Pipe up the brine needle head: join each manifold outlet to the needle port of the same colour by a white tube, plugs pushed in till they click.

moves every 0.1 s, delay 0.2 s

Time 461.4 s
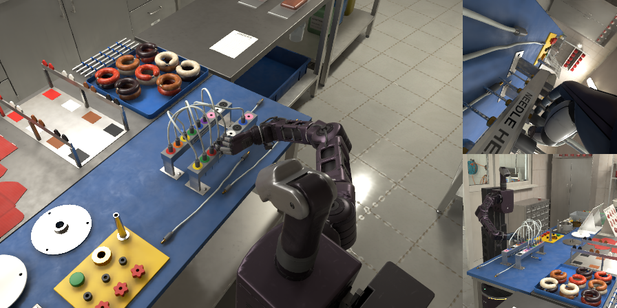C546 R490740491414524545454502411020t511522604i516555605m500554605r491536548l482535544e567691444

R497481499m502501500l501499503
R496482500i501501500r500500502
R496487500
Rl500500501
R498497499r500499501
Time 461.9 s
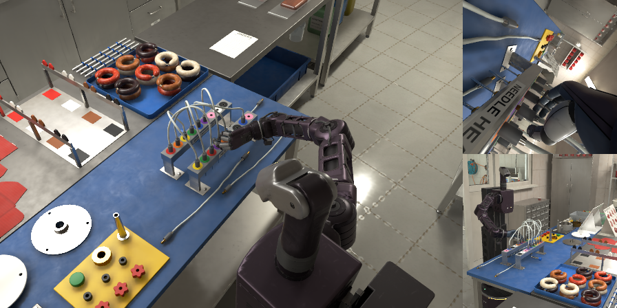C546 R489733491414524545454500411020t512523604i519555605m504555605r491535553l482533549e569688444

hold
Rt500504500i500496500m501496500r500499501
hold
Ri500495500
Rt500503500i500495500m500496500
Rt500503500i500495500
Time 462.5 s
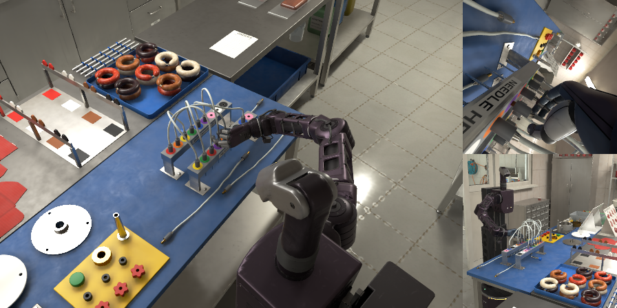C546 R489732491414524545454500411015t512526604i520553605m505553605r492534555l482532550e569688444

Rt500503500i500495500m500496500
Rt500503500i500495500m500496500
Rt500503500i500495500m500496500
Rt500503501i500496500m500496501
Rt500504500m500496500
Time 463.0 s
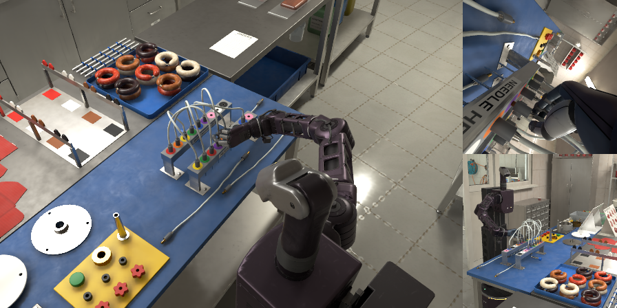C546 R489732491414524545454500411004t513530604i520546606m506547605r492534555l482532550e569688444

Rt500505500
Rt500506500m500494500
Rt500506500
Rt500508499
Rt500510497i498492498m499497498
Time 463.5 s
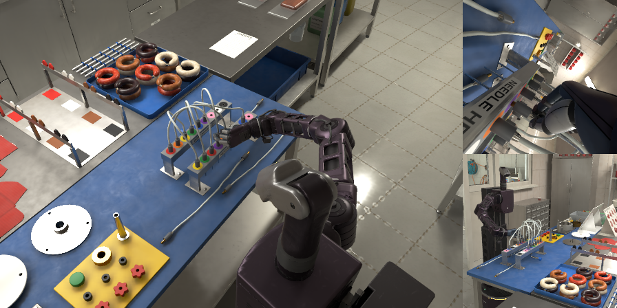C546 R489732491414524545454500411000t513533605i521545606m506542606r492534555l482532550e569688444

Rt501514495i498489496m499494496r500500498l500500498
Rl501500498
Rt501515495i497490496m499494497r500500497
R501502500t500518494i495490496m498493496l501500498
R501504501t501520493i495489496m498492496r500500498
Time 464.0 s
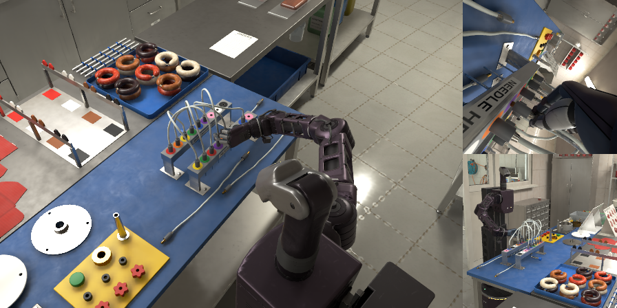C546 R488732491414524545454500411000t514534606i523543606m507539605r492534553l482532548e569688444

R501507501t501521492i495488495m498492496r500500498l500500498
R501510501t502523491m499492495r500500498l500500498
R501514501i494488495m500492495r500500498
R502517502r500500498l500501498
R502519503r500501498
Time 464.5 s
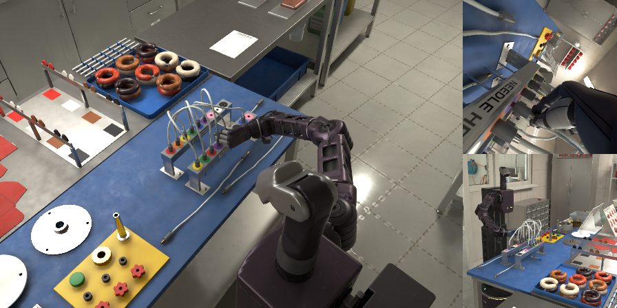C546 R488732491413523545454500411000t513536606i523541605m504537604r492534550l482533546e568689444

R503520503
R503521503t502523491r500501499l500501499
R503518504
Rr500501499
hold
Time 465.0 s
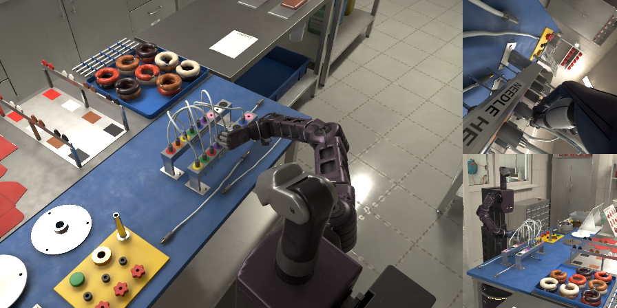C546 R488734491413521545454500411000t512536606i522541605m505535603r492535548l482534544e566691444

hold
R504515503t502520492i496491496m499497498
R504513503t501506497i498501499m501507500r500499502l500500501
R505508502t500489499i499513501m501519502r500499506l500499505
R505503501t501483499i499517500m501522502r500499504l500499504
R504498498t501480499i499519499m501524502
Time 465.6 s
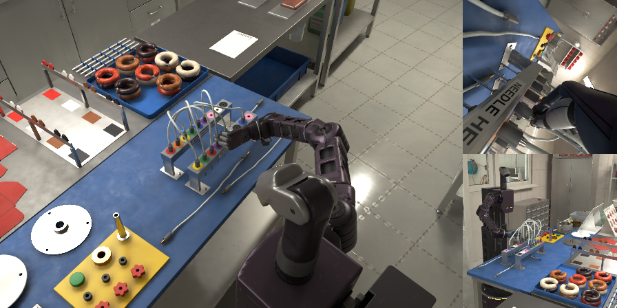C546 R488734491413522545454500411000t512537605i521543606m505538603r492535549l482534544e566691444

R501491496t500489499i499514498m500511500r500500502l500500501
R499489495t500496500i499505499m500503500l500500501
R499493497500500500500i500499501l500500501
R500497498i500496501r500500502l501499502
R501498498
